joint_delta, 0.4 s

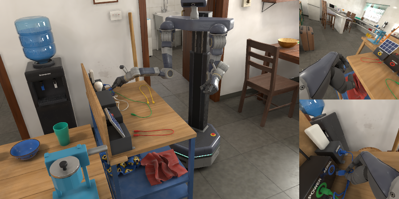R joints -20 24 41 84 -62 -69 126, 529 -452 54, 67 -38 -64, -56 -83 -9, 0, tips 14 37 124, 16 53 125, 7 45 63, -10 43 56, -22 42 51. L joints 42 -7 -8 127 35 -68 33, 450 270 151, 58 -58 -57, -71 -70 0, 12, tips 17 -28 107, 18 -67 107, 6 -43 74, -10 -40 66, -22 -40 59. Torso joints 564. Base. Camera 1712 815 815, -70 -54 -46, -58 81 -6

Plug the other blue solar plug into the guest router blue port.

R503514513488510505576500t502509497i501491497m500500500r500500500l500500500 L500500500500500500500501t500500500i500500500m500500500l500500499 B500500500
